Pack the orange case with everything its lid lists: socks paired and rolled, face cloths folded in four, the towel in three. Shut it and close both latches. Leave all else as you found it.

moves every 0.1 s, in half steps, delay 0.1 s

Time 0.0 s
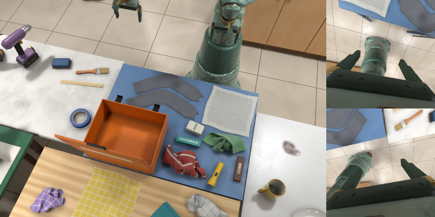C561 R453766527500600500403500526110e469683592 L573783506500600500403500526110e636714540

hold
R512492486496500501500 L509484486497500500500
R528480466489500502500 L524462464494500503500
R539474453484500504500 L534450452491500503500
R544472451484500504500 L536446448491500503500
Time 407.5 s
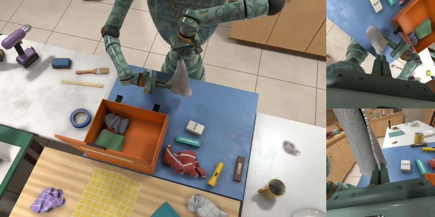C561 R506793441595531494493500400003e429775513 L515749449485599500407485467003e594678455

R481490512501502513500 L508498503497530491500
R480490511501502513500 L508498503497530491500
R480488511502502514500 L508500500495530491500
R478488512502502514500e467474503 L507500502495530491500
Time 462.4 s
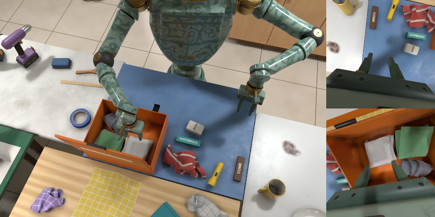C561 R462806382501600492404503529060e430755452 L589795405486593466407500536045e656735464

R556464522511504503500
R577484524510504499508
R585492524510504496500
R585492524510504496507
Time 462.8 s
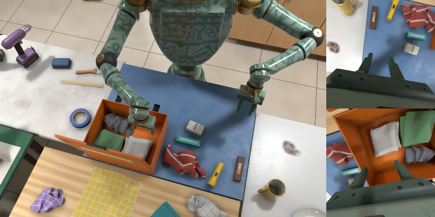C561 R476799387500600500405500532075e435751447 L589795405486593466407500536045e656735464

R584494526509504497500
R583492524509504497508
R584492523509504495500
R584496523509506495506e550504483
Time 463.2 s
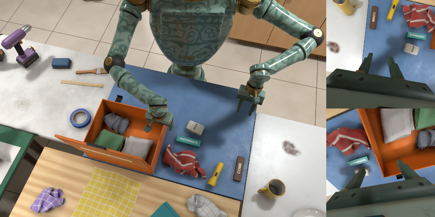C561 R495798392502600507406500535090e444749443 L589795405486593466407500536045e656735464

R578506523507506496500e553508486
R573516520509504497507e553510492
R570520520507504496500
R570520520507504496507
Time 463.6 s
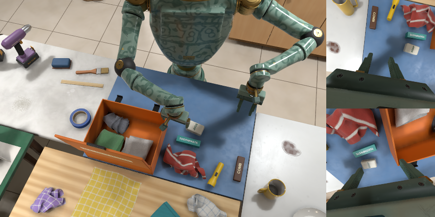C561 R512800397505599513408500539103e456751440 L589795405486593466407500536045e656736464

R572520518507504496500
R569524518507504496500
R553544513509504495500
R538564508509502495500
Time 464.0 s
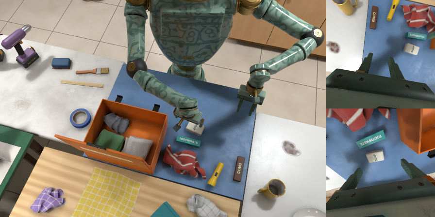C561 R527806401508598519409500542110e468752439 L589795405486593466407500536045e656736464

R532572505507502496500
R528568504504502496500
R518540502503502497500
R506512500
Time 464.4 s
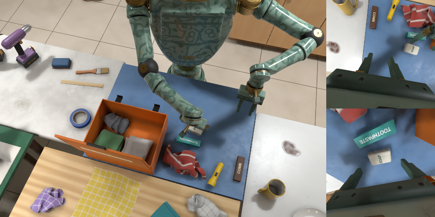C561 R534821402512596525410499543110e480757442 L589795405486593466407500536045e656736464

hold
hold
hold
hold
R497500500
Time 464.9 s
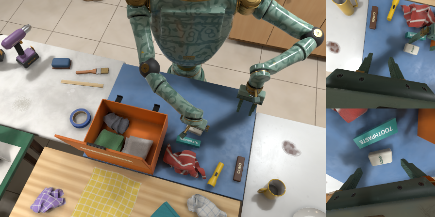C561 R535821402512596525410500544110e482757442 L589795405486593466407500536045e656736464

hold
hold
hold
R503522506
R505544512
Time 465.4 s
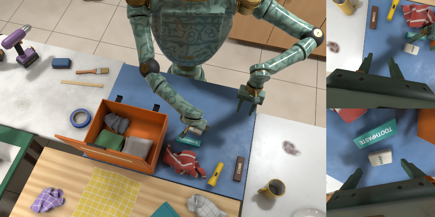C561 R534821401512596525410500544110e482757442 L589795405486593466407500536045e656736464

R506552516
R506552516
R507554513
R507548513
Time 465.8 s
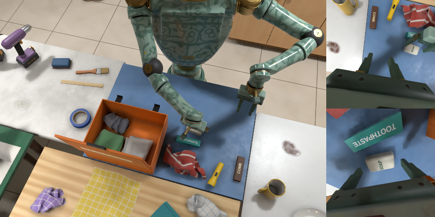C561 R536832404512596525410500544110e486760445 L589795405486593466407500536045e656736464

R503528509
hold
hold
R500498500500500500496
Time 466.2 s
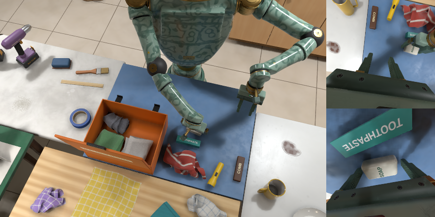C561 R536839406512596525410500544110e490762447 L589795405486593466407500536045e656736464

hold
R500498500499500499496
R500500500
R500500500500500500496
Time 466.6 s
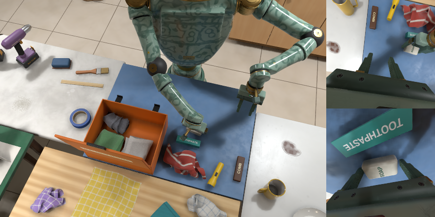C561 R536839406512596525410500544103e489762447 L589795405486593466407500536045e656736464

hold
R501498501500500500496
hold
R499500501500500500496
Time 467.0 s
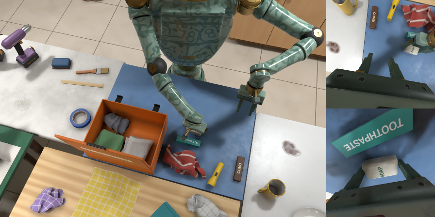C561 R537839406512596525410500544095e489762447 L589795405486593466407500536045e656736464

hold
R500498500500500500496
hold
R499500501500500500496
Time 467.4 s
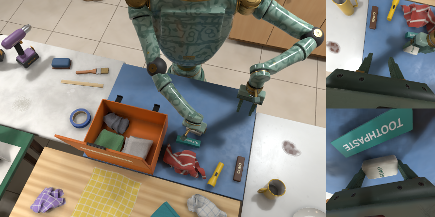C561 R537839406512596525410500544087e489762447 L589795405486593466407500536045e656736464

R499500501
R499500501500500500496
hold
R500500500500500500496
hold
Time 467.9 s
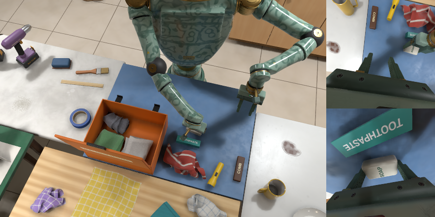C561 R536839406512596525410500544085e489762447 L589795405486593466407500536045e656736464

hold
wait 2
R499466499
R499432496
R496418493
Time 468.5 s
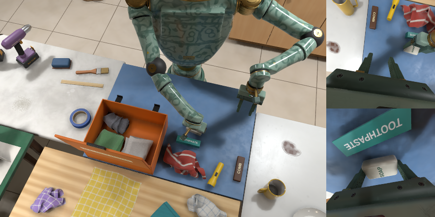C561 R537836406512596525410500544085e487762447 L589795405486593466407500536045e656736464

R496420493
R485428492
R472436493501496501500
R466438493
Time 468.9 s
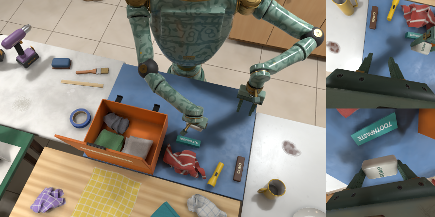C561 R535820404512596524410500544085e479759443 L589795405486593466407500536045e656736464

R466438493500496500500
R466440493
R462444494501496499500
R445458497
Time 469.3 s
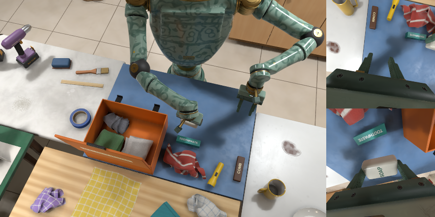C561 R527807402511596524409500541085e470755440 L589795405486593466407500536045e656736464

R427474497501494501500
R419482498501494501500
R418484500501494499500
R418484500501494499500
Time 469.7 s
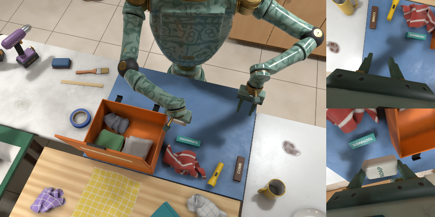C561 R513800401510596525407500538085e457752440 L589795405486593466407500536045e656736464

R418486500501494501500
R419494501501494501500
R418502503503494500500
R419506504504496499500e455506522
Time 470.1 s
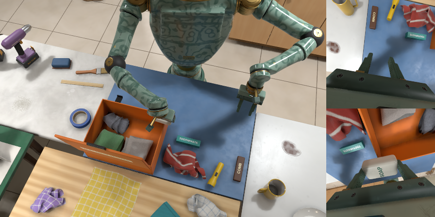C561 R494797401509596526406500533085e443750443 L589795405486593466407500536045e656736464

R419506504504496499500e459506524
R421506503503496500500
R423512503503496500500
R446536507504496499500
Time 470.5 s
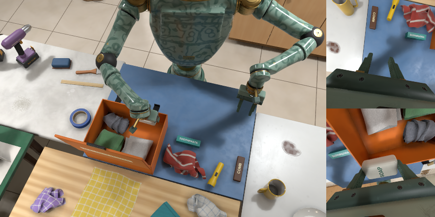C561 R476799402509595529405500530085e433750448 L589795405486593466407500536045e656735464

R470558506
R481570506503498500500
R483566508503498500500
R488540505
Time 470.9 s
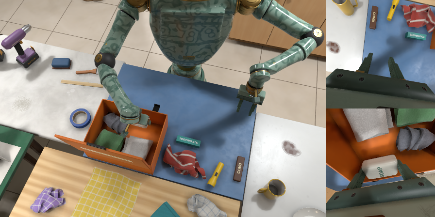C561 R467811403509594532404500528085e432755451 L589795405486593466407500536045e656736464

R497512503500500500500
hold
hold
hold
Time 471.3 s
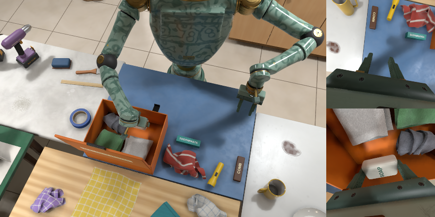C561 R466816404509594533404500528085e433758452 L589795405486593466407500536045e656736464

hold
R501526510e507522510
R502552517
R503564521
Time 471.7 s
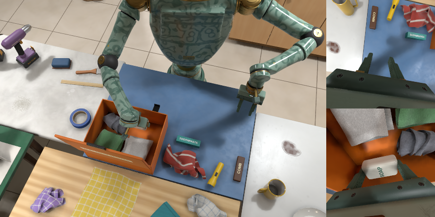C561 R466820405509594533404500528085e434760453 L589795405486593466407500536045e656736464

R505560520
R504544516
R501528510
R501520507
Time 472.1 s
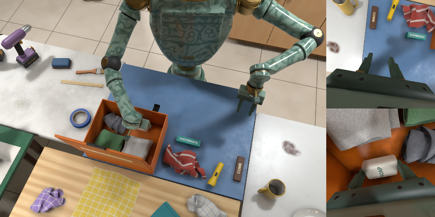C561 R467832409509594533404500528085e436766457 L589795405486593466407500536045e656736464

R503520506
R503520506
R501518504
R500510503
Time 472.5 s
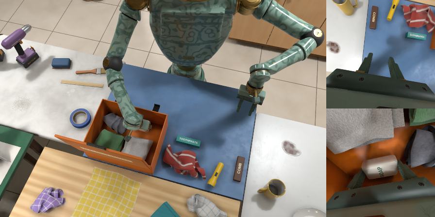C561 R467837410509594533404500528085e438768458 L589795405486593466407500536045e656736464

hold
hold
R499500501500500500512
hold
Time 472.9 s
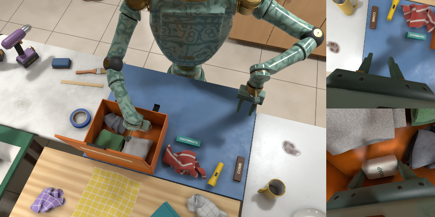C561 R467837410509594533404500528086e438769458 L589795405486593466407500536045e656736464

hold
hold
R500488497
R499466493
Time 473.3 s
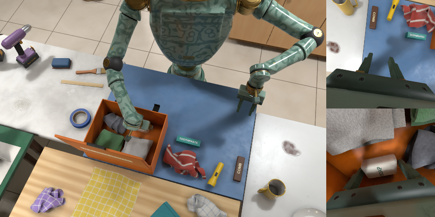C561 R467837410509594533404500528097e438769458 L589795405486593466407500536045e656736464

R498452489
R496450487
R495442486500500500497
R495430483
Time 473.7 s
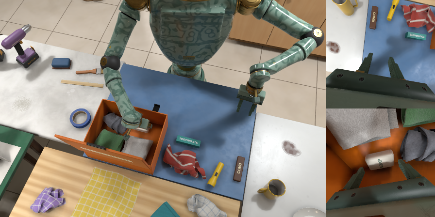C561 R466827407509594533404500528097e435765456 L589795405486593466407500536045e656736464

R495420480501500499496
R495418480
R495438486
R497472494
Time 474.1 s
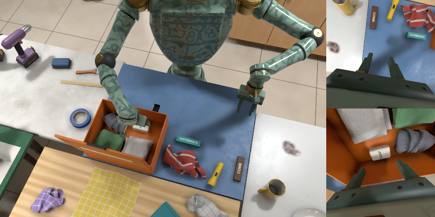C561 R465810403510594532404500528090e432756452 L589795405486593466407500536045e656736464

hold
hold
hold
R500488506494498503495 L471504486
R497476508489494502490 L442508470500502500500
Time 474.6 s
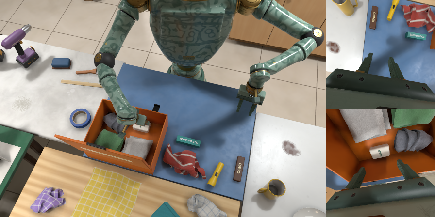C561 R465808402510594533404500528090e431754451 L589795405486593466407500536045e656736464

R494474508487492504500e477498516 L431508463
R495474510487492504495e480498516 L430508466501502499503
R497472511487492504500e477494516 L433510466
R497472511489494502495 L433510466
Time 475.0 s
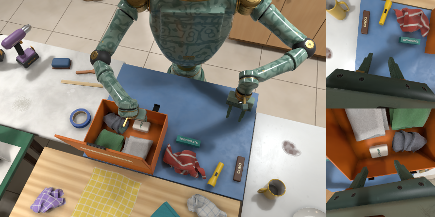C561 R464803404506597524403500522075e426753454 L574797397486593467407500538048e645740452

R497472511489494502500 L432510465500502500500
R497472514486492502495 L432510465
R496478534484486501500 L439516469500502500500
R498482557480480499495 L444522472
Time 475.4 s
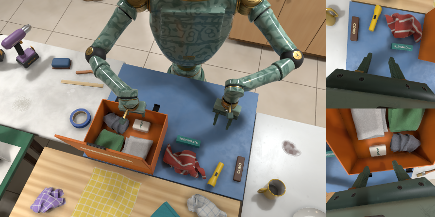C561 R464797407502599514401500517065e421751458 L559800389486594468408500539048e631744441

R499482566477478499500 L446524474499502501500
R499482569477478499495e457506562 L446526471500504500500
R500482568480478499500e460504562 L447528473
R500484568480478499495e462496562 L447528473500502500503
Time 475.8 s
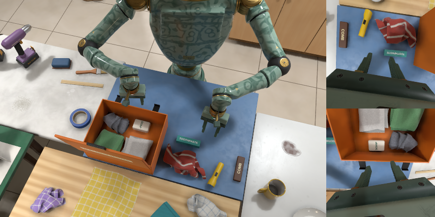C561 R463793420501600497400501501055e411752470 L547805383486594468409500540048e618748436

R500482568479478501500e462490565 L447526473
R500484565480478499500 L450524476500502500500
R501490540489486500500 L471516486
R501496513
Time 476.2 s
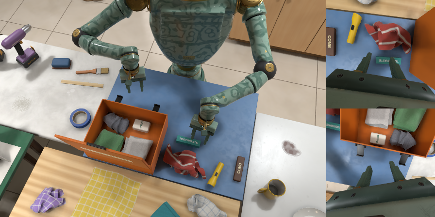C561 R463789435503598481401500484050e402750485 L535811377486594469409500542051e603750433

hold
L501500499
hold
hold
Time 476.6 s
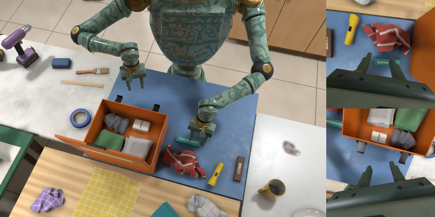C561 R464788436503598480402500482050e402749486 L534812376486594469409500542051e602751433

hold
hold
hold
hold
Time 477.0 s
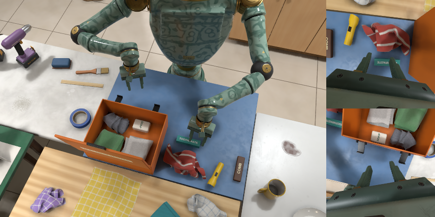C561 R463788436504598480402500482050e402749486 L534812376486594469409500542051e602751433

L495512477490498504503
L489526453481498509507
L485530446478498509500
L485528446478496509504
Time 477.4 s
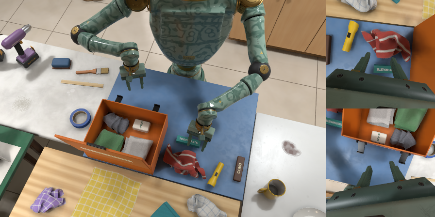C561 R463788436503598480402500482050e402749486 L532816369482590461409500541058e600753434

L485528446478496509500
L486530450478498509500
L490534463487498507500
L494538479
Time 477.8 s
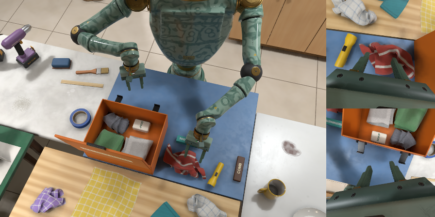C561 R463788436503598480402500482050e402749486 L529823358478583448408500539062e593757435

L495540486
L495540488
L495540488
L496538490
